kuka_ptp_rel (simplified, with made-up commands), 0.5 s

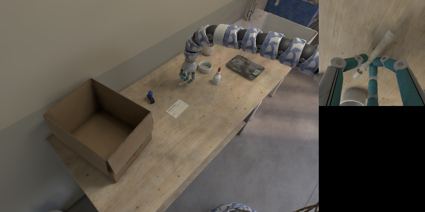R joints 54 32 -33 -3 6 -27 17, 849 -279 950, -1 0 -100, 99 -13 -1, 9, tips 0 -18 146, 6 7 142, -7 7 142. Torso joints 645. Camera 292 519 1871, 44 -44 -78, -70 -72 1

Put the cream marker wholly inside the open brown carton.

PTP_REL {A1 0.32, A2 0.05, A3 -0.26, A4 0.01, A5 0.17, A6 -0.01, A7 0.16}
GRIP(0.0)
SET_thumb({thumb_x 0.0, thumb_y 0.9, thumb_z 0.3})
SET_index({index_x -1.0, index_y -0.5, index_z -0.1})
SET_middle({middle_x 1.5, middle_y -0.9, middle_z 0.0})
